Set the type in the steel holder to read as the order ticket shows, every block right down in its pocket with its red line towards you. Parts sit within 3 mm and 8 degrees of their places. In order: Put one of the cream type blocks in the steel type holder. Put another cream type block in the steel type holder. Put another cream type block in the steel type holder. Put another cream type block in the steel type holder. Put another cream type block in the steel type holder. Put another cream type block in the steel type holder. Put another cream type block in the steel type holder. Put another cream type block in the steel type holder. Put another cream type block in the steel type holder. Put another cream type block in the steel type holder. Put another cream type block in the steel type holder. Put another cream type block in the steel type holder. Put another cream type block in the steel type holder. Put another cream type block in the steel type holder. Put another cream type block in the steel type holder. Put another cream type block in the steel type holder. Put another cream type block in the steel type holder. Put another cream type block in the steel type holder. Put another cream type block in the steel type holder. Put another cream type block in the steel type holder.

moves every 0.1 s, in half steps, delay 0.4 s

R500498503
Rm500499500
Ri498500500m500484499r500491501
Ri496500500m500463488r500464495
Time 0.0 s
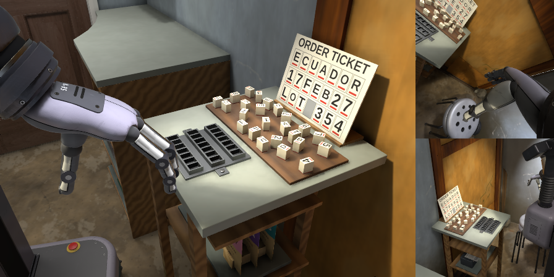C534 R476556316500600500598500519080t513490603i518589604m503590605r489590602e424468360

R498498501i496500500m501453468r502447473
Ri497500500m502465463r502457456
Rr502481464
Rr501496481
Rm500499494
Rm500500496r500500495
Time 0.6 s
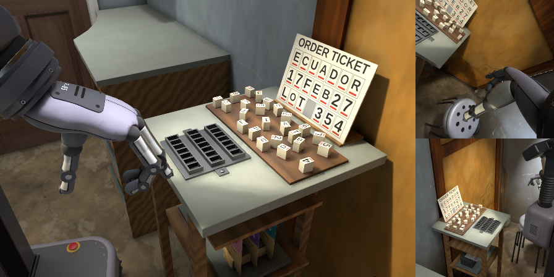C534 R476556316500600500598500519062t513490603i514589604m504540577r491537577e424468360

R500504503
R500518503e502518499
R500536503e500536497
R498554501e502552496
R498560501e501558494
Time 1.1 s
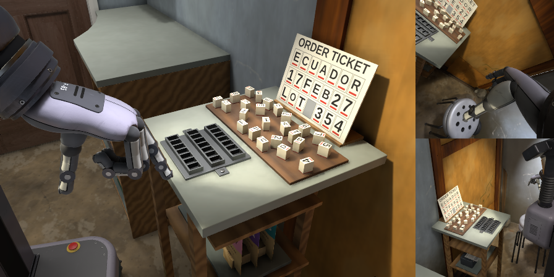C534 R476556315500600500598500519060t513489603i513589604m505536563r492533556e424468359

R498562501e501558494
R500558503e500556497
R500552503e500556500
R500540503e498552507
R500524503e498538507
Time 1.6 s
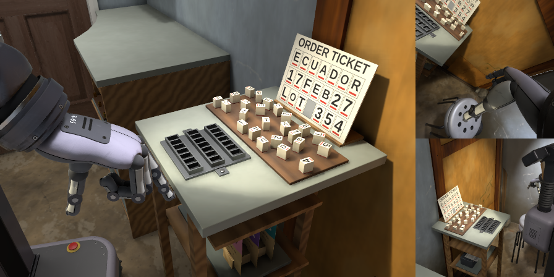C534 R476566315500600500598500519060t513489603i513589604m505536563r491534555e425476359

hold
R498502501
hold
hold
B503497503
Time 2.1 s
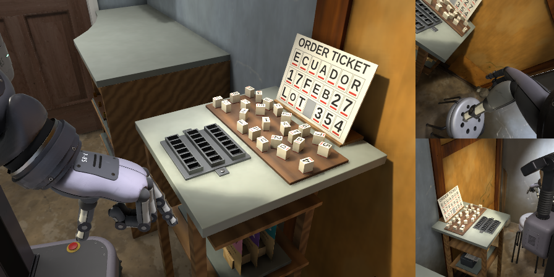C534 R476574316500600500598500519060t513489603i513589604m505536563r491534555e424485360

B510488511
B521476523
B530465533
B536459539
B537458541
B534462537
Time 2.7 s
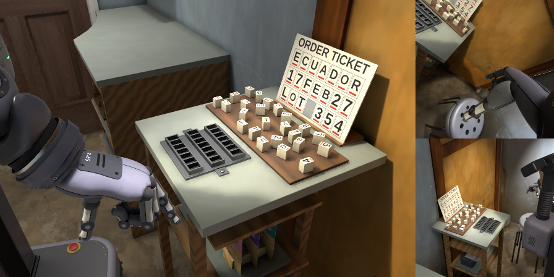C534 R479573316500600500598500521060t513489603i513589604m505536563r491534555e431485358

B526471529
B515483517
hold
hold
hold
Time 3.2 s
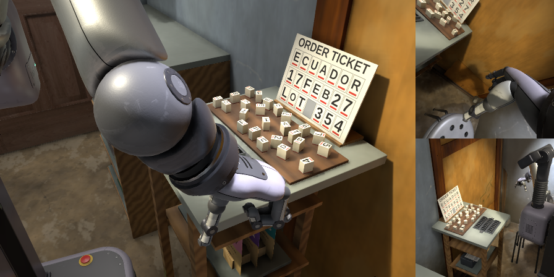C534 R515574316499600500594500534060t513489603i513589604m505536563r491534555e459485352

hold
hold
hold
hold
hold
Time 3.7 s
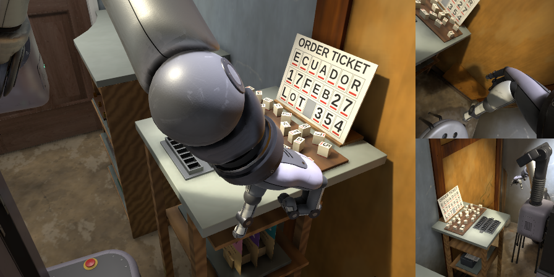C534 R518573318500600500593500536060t513489603i513589604m505536563r491534555e461485352

R498500504
R502506516501496502500
R506516538505490506500e506504498
R510530572508482511500e508506497
R513540607510474517500e509508496
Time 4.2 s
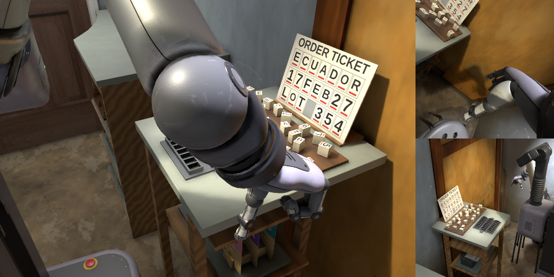C534 R519574318500600500593500536060t513489603i513589604m505536563r491534555e461485352

R513548639513466521500e512512496
R510548669514460522500e513512498
R503544691514454519500e516514498
R497534703513448518500e515514497
R489518709511446512500e515514497
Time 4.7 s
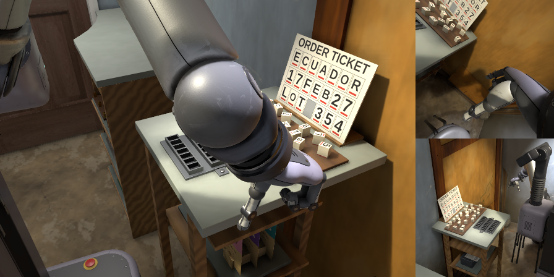C534 R520579329493600504589504545060t513489603i513589604m505536563r491534555e462487352

R485502707512446506500e512512496
R478488697512448499500e510510497
R476476681511454495500e509510496
R476468657511460492500e506508495
R477466628510468490500e506506495
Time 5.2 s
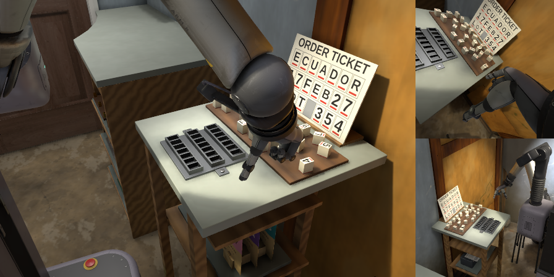C534 R520587367478597507569510572060t513489603i513589604m505536563r491534555e465489352

R481470596509476491500e505504496
R486478565505484494500e504504495
Re502504496
hold
hold
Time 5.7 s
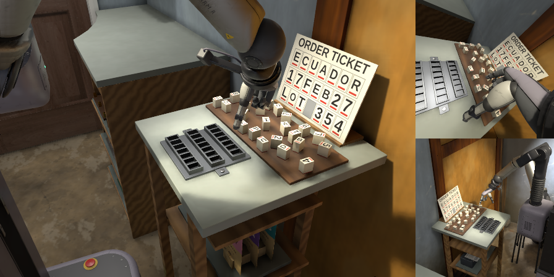C534 R516582400479598507545503589060t513489603i513589604m505536563r491534555e467490352

hold
hold
hold
R497498502
R497496502
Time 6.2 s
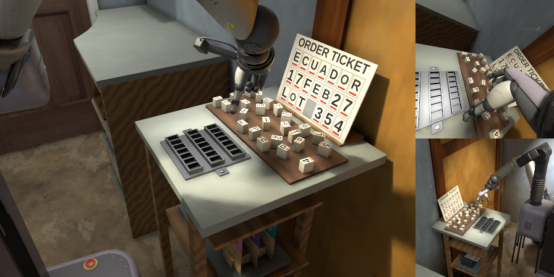C534 R515580406481598508540500592060t513489603i513589604m505536563r491534555e467491351

hold
R497498502
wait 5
R500500503500506500500t500508501i500492501
R502502506502518499500t500512501i500489501
R508508514502542499500t500513501i500486501
R513514521502566499500t500512500i500487500
R517522530500590500500t500512500i500487500
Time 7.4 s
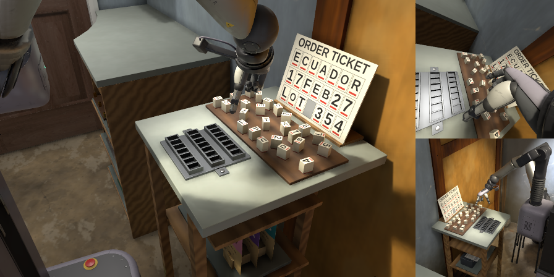C534 R515580406481598508541500591057t513491604i513586605m505536563r491534555e467491351

R521526532499608498500t500508500i500493500
R523530535497618500500t500512499i500489499m500500498r500500499
R523530535497624500500t500501500i500497500m500500499r500501500e509500580
R524532537497626500500t500502500r500500501
R524532537497628500500t501509499i501490499r501500500
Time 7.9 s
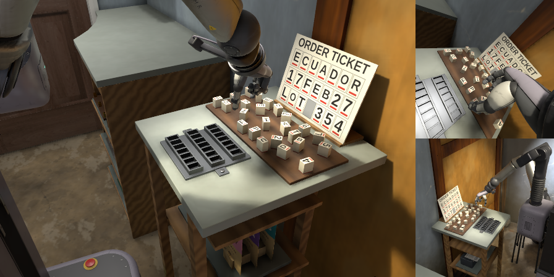C534 R518583410487598516576500565028t513510605i513566605m505536563r491534555e466489354

R526532538497628500500t502524494i503476493m500500498r500500497
R525530541499626498500t500499500i500502500m500500501r500500499
R522532541500626500500t499492501r500500501
R522532541498626501500i498515503
R520534540500626503500i499506501r500500501
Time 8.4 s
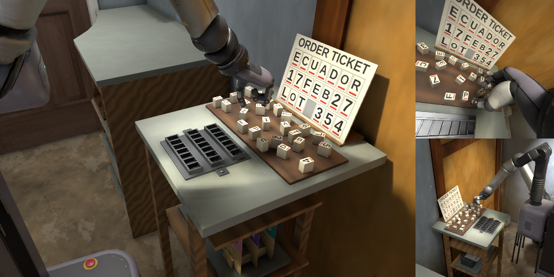C534 R524590417503598519599500484007t514524603i514552604m505536561r492534555e467490375

R520534540500624503500
R518530539500616503500
R516526535500602503500
R510518525500576503500
R506510515501550502500
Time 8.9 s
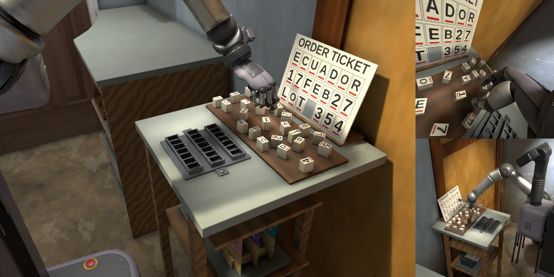C534 R530596425516598510552500414021t513516604i513563605m505536563r492534555e472507395

R503502508500526500500
hold
R500498500
hold
hold
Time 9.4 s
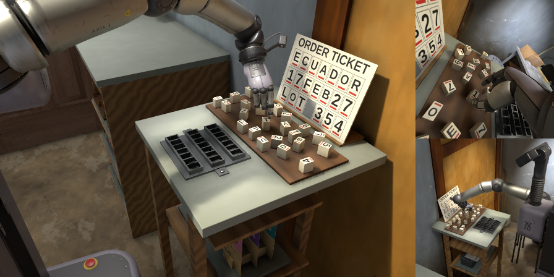C534 R533600430517599501503500400021t512516604i513563606m505536563r492534555e475528404

hold
hold
R499496498
hold
hold
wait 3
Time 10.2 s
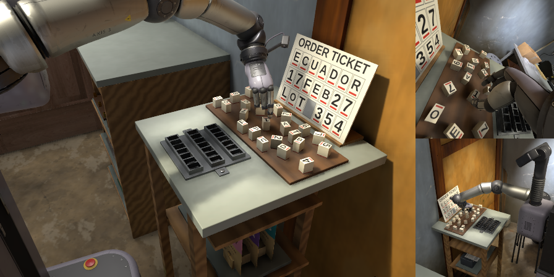C534 R533600430517599500502500400021t512516604i513563606m505536563r492534555e475529404

hold
R497500500
R496506498
R494510499
R494512499
R494514499
R496514498
R496514498
R496514498
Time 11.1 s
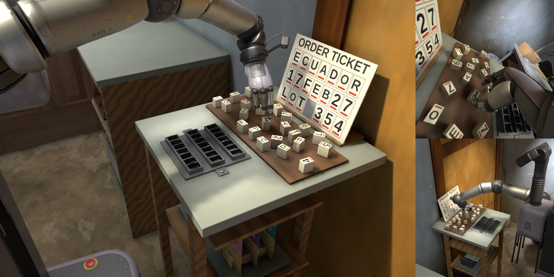C534 R533601429517599500502500400021t512516604i513563606m505536563r492534555e476529404

R497514500
R497514500
R498512501
R498514501
R498512501
